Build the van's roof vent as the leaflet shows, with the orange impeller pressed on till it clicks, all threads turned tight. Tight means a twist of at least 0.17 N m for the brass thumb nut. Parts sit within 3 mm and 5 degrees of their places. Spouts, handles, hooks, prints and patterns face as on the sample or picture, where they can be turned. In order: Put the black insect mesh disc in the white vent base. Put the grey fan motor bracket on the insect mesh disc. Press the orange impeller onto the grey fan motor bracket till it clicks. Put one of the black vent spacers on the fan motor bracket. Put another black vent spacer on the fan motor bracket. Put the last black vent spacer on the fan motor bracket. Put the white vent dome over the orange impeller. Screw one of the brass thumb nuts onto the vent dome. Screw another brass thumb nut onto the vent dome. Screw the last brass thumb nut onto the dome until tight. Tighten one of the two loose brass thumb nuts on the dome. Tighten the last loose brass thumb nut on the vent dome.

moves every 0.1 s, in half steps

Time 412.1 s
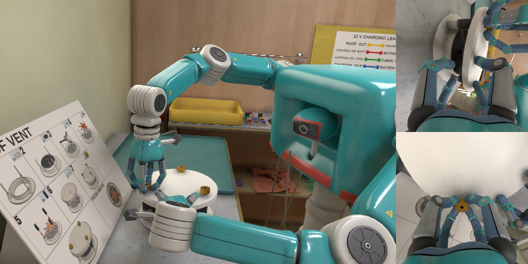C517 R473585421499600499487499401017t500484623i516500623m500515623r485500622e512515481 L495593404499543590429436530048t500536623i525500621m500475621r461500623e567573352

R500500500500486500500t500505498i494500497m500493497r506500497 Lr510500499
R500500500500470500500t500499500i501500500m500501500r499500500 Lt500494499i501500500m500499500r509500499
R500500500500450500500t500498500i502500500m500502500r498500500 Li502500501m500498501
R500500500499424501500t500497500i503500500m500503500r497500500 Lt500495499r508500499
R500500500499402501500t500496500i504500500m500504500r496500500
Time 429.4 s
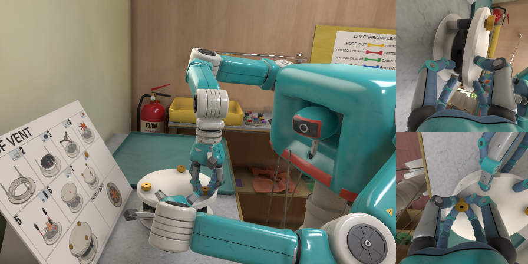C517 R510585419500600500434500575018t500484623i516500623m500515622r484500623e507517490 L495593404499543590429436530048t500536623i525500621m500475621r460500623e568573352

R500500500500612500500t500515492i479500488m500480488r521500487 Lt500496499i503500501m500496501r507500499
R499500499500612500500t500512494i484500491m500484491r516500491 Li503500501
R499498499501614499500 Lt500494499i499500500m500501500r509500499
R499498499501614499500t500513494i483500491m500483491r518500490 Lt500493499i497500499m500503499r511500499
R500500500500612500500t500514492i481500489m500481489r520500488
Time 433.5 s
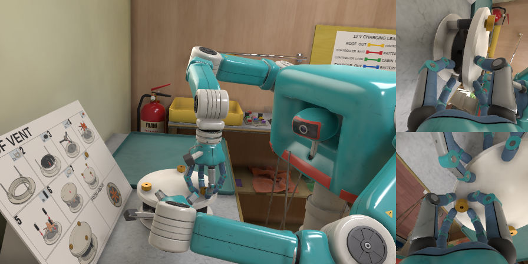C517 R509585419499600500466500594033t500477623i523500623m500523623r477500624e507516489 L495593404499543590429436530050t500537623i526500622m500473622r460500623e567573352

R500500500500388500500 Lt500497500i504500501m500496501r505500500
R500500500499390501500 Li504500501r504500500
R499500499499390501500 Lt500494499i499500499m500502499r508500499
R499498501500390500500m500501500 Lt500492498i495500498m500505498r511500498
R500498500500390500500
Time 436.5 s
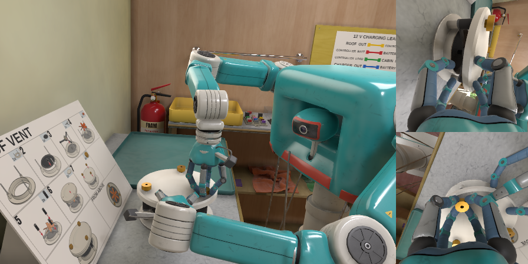C517 R510586419500600500405500533017t500484623i516500622m500515622r485500623e507519490 L495593404499543590429436530049t500536623i526500621m500475621r460500623e567574352

R500498497500614500500t500516491i479500488m500479487r524500485
R499498499500612500500t500517491i478500487m500477486r525500484
R499498499500612500500 Lr510500498
R499498499500612500500
R499498499500612500500 Lm500499500
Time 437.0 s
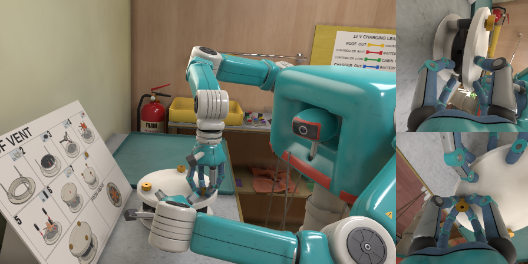C517 R510586419500600499479501598017t500484623i516500622m500515622r485500623e507516490 L495593404499543590429436530049t500536623i526500621m500475621r460500623e567574352

R499498499501612499500
R499498499501612499500
R497498500500614500500 Lm500501500r511500499
R497498500500612500500
R497498500501612499500
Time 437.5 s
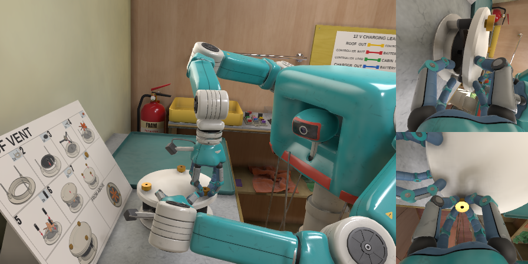C517 R510586419500600499573501568017t500485623i516500622m500515622r485500623e508513489 L495593404499543590429436530048t500536623i526500621m500475621r460500623e567574352

R497498500501612499500e507480490
R499500501503614500500
R499500501501612501500
R499500501500612500500 Lm500499500r510500498
R499500501501612499500 Lt500494499i501500500
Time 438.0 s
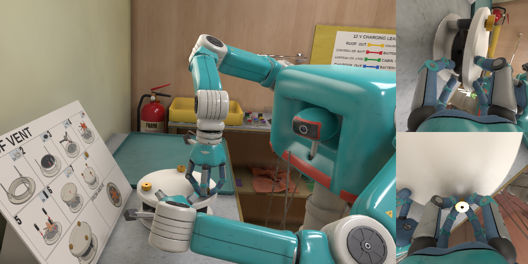C517 R510586419499600499598501482017t500485623i516500622m500515622r485500623e510508487 L495593404499543590429436530048t500536623i526500621m500475621r460500623e567573352

R499500501501614499500 Lm500498501r509500499
R501500501501612499500
R501500501501612499500 Lt500493499i499500500m500501500r511500498
R501500501501606499500
R501500501500568500500
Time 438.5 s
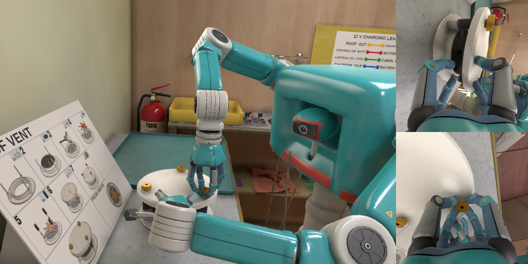C517 R509585419499600499530500405017t500485623i516500622m500515622r485500623e512503485 L495593404499543590429436530049t500536623i526500621m500475621r460500623e567573352

hold
Lr510500499
Lt500494499i501500500m500499500r509500499
Rt500512493i483500491m499483490r519500489 Lt500495500i502500501m500498501r508500499
R501500501501494499500t500504498i494500497m500494497r507500497 Li503500501m500497501
R501500501501484499500t500499500i501500500m500501500r499500500 Li502500500m500498500
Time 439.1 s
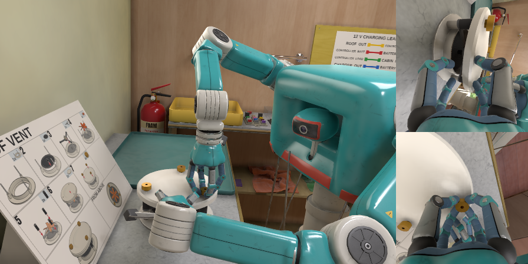C517 R509585419499600500528500404018t500484623i517500622m500516623r485500623e513503485 L495593404499543590429436530050t500537623i527500622m500473622r460500623e568573352

R501500501500468500500t500498500i502500500m500502500r498500500 Li501500500m500499500
R500500500499448499500t500497500i503500500m500503500r497500500 Lt500495499i501500500m500499500
R500500500499420499500t500496500i504500500m500503500r497500500 Lt500494499i499500500m500501500r509500499
R499500499499400501500t500494500i505500500m500505500r494500499 Lt500493499r510500499
R499500499499390501500t500493501i503500500r494500499 Li497500499m500503499r511500498
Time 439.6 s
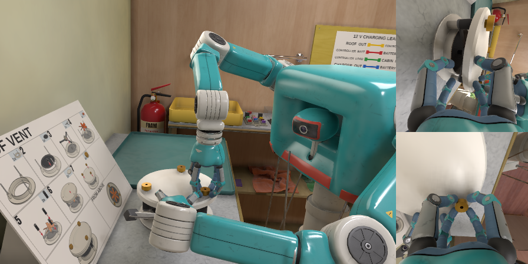C517 R510585419499600500581500441027t500480622i522500622m500521623r479500623e511506486 L495593404499543590429436529050t500537623i527500622m500473622r460500623e568574352

R499500499499388501500t500493501r496500499
R497500500500388500500t500494502i501500501r499500501 Li499500500m500501500r510500499
R497500500500386500500t500494502 Lt500494499i501500501m500499501r509500499
R497500500499386499500r501500500 Lt500495499i503500501m500497501r507500499
R497500500497388500500 Li503500501m500497501r506500500
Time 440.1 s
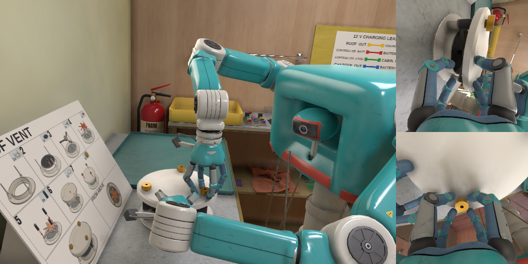C517 R510585419500600500592500538036t500474623i522500623m500523623r477500623e509511488 L495593404499543590429436529050t500537623i527500622m500473622r460500623e568573352

R497500500499388501500 Lt500496500i504500501m500496501r505500500
R500500500499388501500t500503500 Lt500496499i502500500m500498500r507500499
R499500499500388500500i503500500 Lt500493499i498500499m500502499r510500499
R499500499500390500500i503500501 Li496500499m500504499r511500499
R499500499499390501500i504500501 Lm500504499
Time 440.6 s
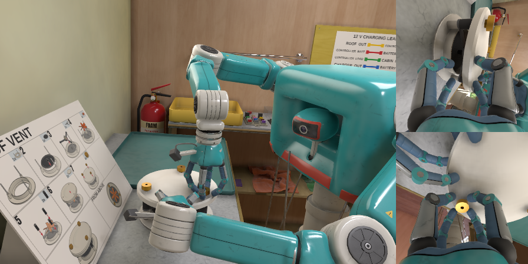C517 R509586419499600500516500599033t500476624i522500622m500523623r477500623e508515489 L495593404499543590429436530050t500537623i527500621m500473622r460500623e568573352

R500498500497388500500 Lr511500498
R499498501500388500500 Lt500493499
R499498501500390500500t500501500
R500500500500390500500i499500500 Lt500494499i502500500m500498500r508500499
R499500499499388501500m500501501 Lt500496499i503500501m500496501r506500499
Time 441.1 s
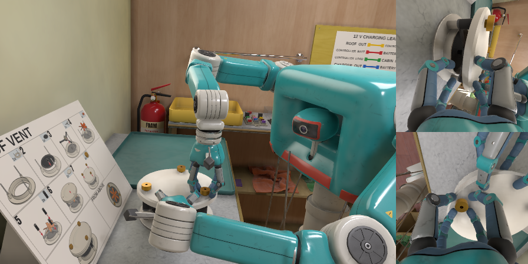C517 R509586419499600500424500565031t500477624i524500623m500522622r477500623e507518490 L495593404499543590429436530049t500537623i526500621m500474621r460500623e567573352

R499500499499390501500m500502501 Li504500501m500495501
R500498500500390500500 Li502500501m500498501
R500498500500388500500 Lt500492499i497500499m500503499r511500499
R500500500500388500500m500503501
R500500500500390500500m500502501e500502500
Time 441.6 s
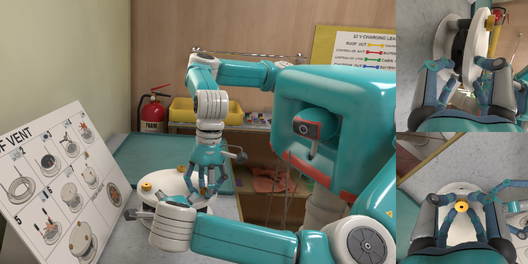C517 R510586419499600500405499469033t500477624i523500623m500524623r478500622e506520490 L495593404499543590429436530049t500536623i526500621m500474621r460500623e567573352

R500498500500390500500 Lt500493499
R499498499499390501500m500499500r499500501
R499498499499388501500r498500501
R500500500500388500500
R500500500500396500500r498500501 Lt500494499i502500501m500499501r509500499
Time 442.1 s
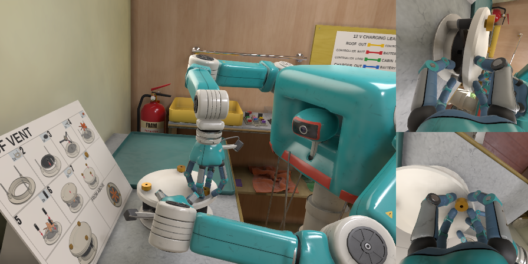C517 R510586419499600500476499403033t500477624i523500623m500523623r478500623e506521490 L495593404499543590429436530049t500536623i525500621m500475621r460500623e567574352

R500500500500434500500 Lt500495499i503500501m500498501r508500499
R500498500500476500500 Lm500497501r507500499
Lt500496499i503500500r506500499
Lt500495499i501500500r507500499
Rt500505500i496500500m500495500r503500501 Lt500492499i497500499m500503499r511500499
R499500501500504500500t500506500i495500500m500494500r504500500
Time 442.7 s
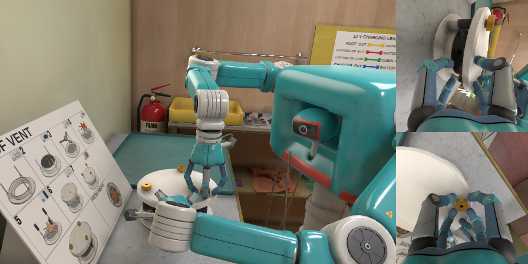C517 R510586419499600499495499400028t500479624i522500623m500521624r478500623e506522490 L495593404499543590429436530050t500536623i527500622m500473622r460500623e567574352

R499500501500510500500t500506500i495500500m500494500r505500500
R500500500500522500500t500502500i495500500m500494500r506500500 Lt500493499
R500498500500538500500t500500499i499500500m500494499r505500500
R500498500500568500500m500498499r505500500
R500500500500596497500t500506497i494500497m500494497r505500497 Lt500494499i502500501m500498501r509500499
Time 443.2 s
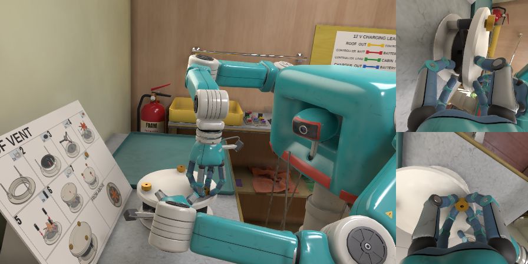C517 R509586419499600499456499410021t500481623i519500624m500516624r484500624e506522491 L495593404499543590429436530048t500536623i525500621m500475621r460500623e567574352

R500500500500608497500t500513495i485500493m500486493r513500493 Lt500495499i503500501m500497501r507500499
R500500500501612499500t500515494i481500491m500482491r517500490 Lt500496499i504500501m500496501r506500499
R501498499500612500500i483500492 Lt500497500i504500501m500496501r505500500
R501498499500612500500m500483491r517500491e501486501 Lt500495499i501500500m500499500r508500499
R501498499500612500500t500514493i483500491m500482490r518500490 Lt500492499i496500499m500504499r511500499
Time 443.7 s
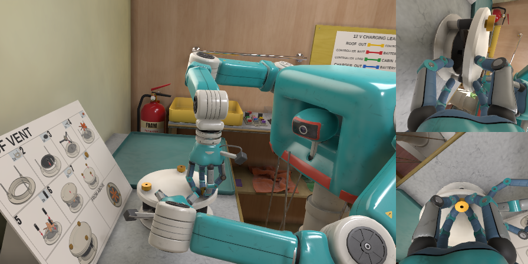C517 R509586419499600499400499490017t500483623i516500623m500515623r485500623e506520490 L495593404499543590429436530052t500537623i529500622m500471622r460500623e567574352

R501498499500612500500t500516492i480500489m500480488r521500488
R500498497500612500500t500517490i478500487m500477486r523500486
R500498497499612499500
R500498497499612499500t500517490
R499498499501612499500 Lt500494499i501500500m500499500r509500499
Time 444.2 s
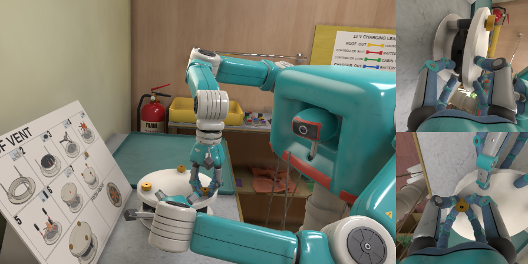C517 R510586419500600499440500580017t500484623i516500622m500515623r485500623e507518490 L495593404499543590429436530048t500536623i525500621m500475621r460500623e567574352

R499498499501612499500 Lt500495499i503500501m500497501r507500499
R499498499500612500500 Lt500496499i504500501m500496501r506500499
R499498499500612500500 Li504500501m500495501r505500500
R499498499500612500500 Lm500498500r506500499
R499498499500612500500e504484496 Lt500492499i497500499m500503499r511500499
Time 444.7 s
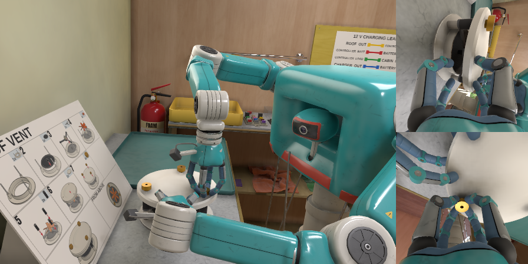C517 R510586419499600499538501593017t500484623i516500622m500515623r485500623e507515489 L495593404499543590429436530053t500537623i529500622m500471622r460500623e567574352

R499498499500612500500
R499500499501612499500 Li496500499
R497500500501614499500
R497500500501612499500
R497500500500612500500
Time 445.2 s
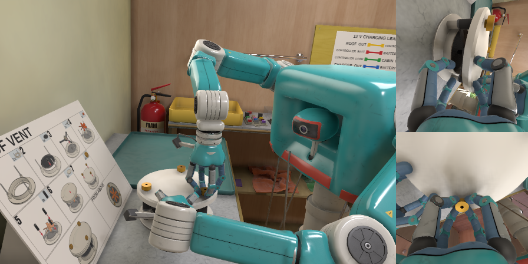C517 R510586419500600499597500526017t500484623i516500622m500515623r485500623e509511488 L495593404499543590429436530049t500536623i525500621m500474621r460500623e567573352

R499500501500612500500 Lt500494499i501500500m500499500r509500499
R499500501501612499500e510476490 Lt500495499i503500501m500498501r507500499
R499500501501612499500 Lt500496499i504500501m500496501r506500499
R499502501501612499500 Li504500501
R500502503501612499500 Lt500494499i501500500m500499500r508500499
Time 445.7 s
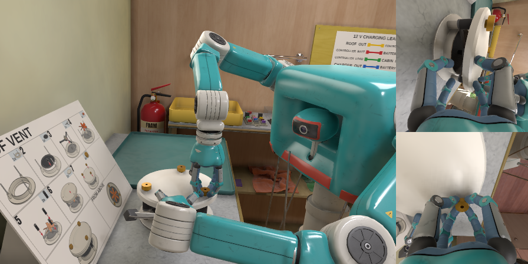C517 R509586419499600499564500424017t500485622i516500622m500515623r485500623e511506486 L495593404499543590429436530052t500537623i529500622m500471622r460500623e567574352

R500502503501604499500 Lt500492499i497500499m500504499r511500499
R501502501501566499500 Li496500499m500504499
R501502501501526499500
hold
hold
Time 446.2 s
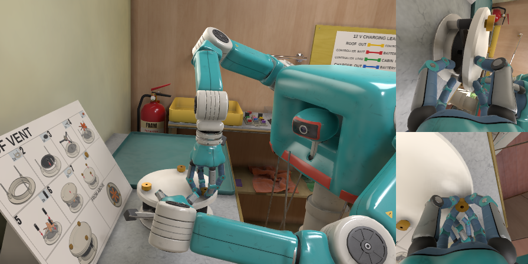C517 R509586419499600500530500404017t500484622i516500622m500515623r485500623e513503485 L495593404499543590429436530048t500536623i525500621m500475621r460500623e567574352

R501500501499494499500t500508497i488500495m499487494r512500494 Lt500494499i501500500m500499500r510500499
R501500501499486499500t500501500i499500500m500499500r501500500 Lt500495499i503500501m500497501r507500499
R501500501500468500500t500499500i501500500m500501500r499500500 Lt500496499i504500501m500496501r506500499
R500500500500448500500t500497500i503500500m500502500r498500500 Lt500496500i504500501m500496501r505500500
R500502500500422500500t500496499i504500499m500503499r497500499 Lt500495499i501500500m500499500r508500499
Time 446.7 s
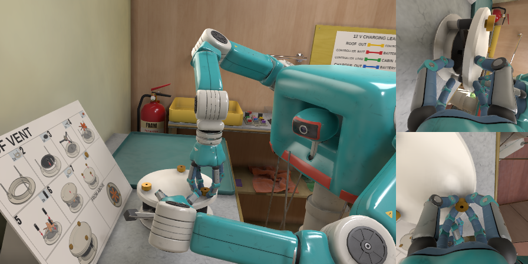C517 R510585419499600500555500416022t500482622i518500623m500518624r482500624e512504485 L495593404499543590429436530052t500537623i529500622m500471622r460500623e567574352

R499500501500402500500t500494500i505500500m500506499r495500499 Lt500492499i496500499m500503499r511500499
R499500499497392500500t500493501m500506499r495500499 Lm500504499
R499500499497390500500t500493501r496500500
R499500501500390500500m500502500
R499500501500392500500t500494502
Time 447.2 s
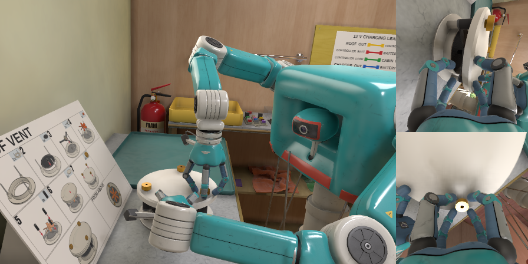C517 R509585419499600500600501498033t500477622i522500623m500523623r477500623e510509487 L495593404499543590429436530048t500536623i525500621m500475621r460500623e567574352

R500500500499392501500t500495502 Lt500494499i502500500m500499500r509500499
R500500500499392501500t500496502 Lt500495499i504500501m500497501r507500499
R499500499500392500500t500500501 Lt500496499i505500501m500496501r506500499
R499500499500400500500t500507498i493500498m500492498r508500498 Li504500501m500496501r505500499
R500500500500436500500t500514494i484500493m500483493r517500493 Lt500495499i501500500m500499500r507500499
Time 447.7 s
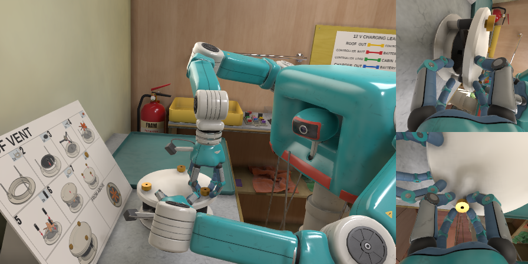C517 R509586419499600500561501579029t500477623i519500622m500520622r480500622e508513488 L495593404499543590429436530052t500537623i529500622m500471622r460500623e567574352

Rt500502500i503500501m500501501r499500501 Lt500492499i496500499m500504499r511500499
Rr494500502
Ri509500503m500508503r492500503
Rt500502501i499500502m500498501r502500501
R500500500500504500500t500505500i497500501m500495500
